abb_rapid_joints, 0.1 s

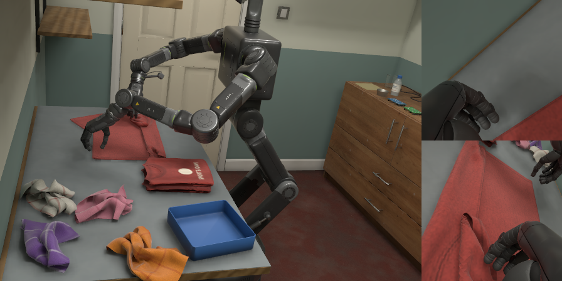R joints 57 52 -75 102 87 -49 -34, 425 -157 42, 0 0 -100, 28 96 0, 29, tips 14 24 124, 21 69 126, 4 68 125, -13 68 121, -27 71 110. L joints 47 30 -47 81 29 -68 37, 598 204 47, 0 0 -100, -100 0 0, 30, tips 15 -24 124, 21 -69 125, 4 -69 125, -12 -70 122, -28 -72 109. Torso joints 342. Base. Camera 608 1755 784, -26 -88 -40, -97 22 13
T_ROB_R: MoveAbsJ [57.1,52.5,-75.5,101.9,87.2,-49.2,-33.8], vmax, fine, tool0;
T_ROB_R: g_MoveTo 29.0;
T_ROB_R: Set_thumb [14.1,24.3,123.7];
T_ROB_R: Set_index [21.4,68.8,125.7];
T_ROB_R: Set_middle [4.2,67.8,125.3];
T_ROB_R: Set_ring [-12.8,68.3,121.5];
T_ROB_R: Set_little [-27.2,70.8,109.5];
T_ROB_L: MoveAbsJ [47.1,29.9,-47.2,81.2,29.3,-68.0,36.5], vmax, fine, tool0;
T_ROB_L: g_MoveTo 29.9;
T_ROB_L: Set_thumb [15.2,-24.3,124.4];
T_ROB_L: Set_index [20.9,-69.3,125.2];
T_ROB_L: Set_middle [4.1,-69.1,125.3];
T_ROB_L: Set_ring [-12.4,-69.7,121.8];
T_ROB_L: Set_little [-27.9,-71.8,109.4];
Set_torso [341.9];
Set_base [0.0,0.0,0.0];

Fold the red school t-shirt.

T_ROB_R: MoveAbsJ [56.3,52.6,-75.7,102.0,86.7,-48.4,-34.0], vmax, fine, tool0;
T_ROB_R: g_MoveTo 28.0;
T_ROB_R: Set_thumb [15.1,24.9,123.7];
T_ROB_R: Set_index [21.4,67.8,125.0];
T_ROB_R: Set_middle [4.3,68.1,125.1];
T_ROB_R: Set_ring [-12.8,68.7,121.5];
T_ROB_R: Set_little [-27.2,71.3,109.5];
T_ROB_L: g_MoveTo 30.1;
T_ROB_L: Set_thumb [15.3,-23.9,124.4];
T_ROB_L: Set_index [20.8,-69.3,125.3];
T_ROB_L: Set_middle [4.1,-69.6,125.3];
T_ROB_L: Set_ring [-12.3,-69.4,121.2];
T_ROB_L: Set_little [-27.8,-71.3,109.4];
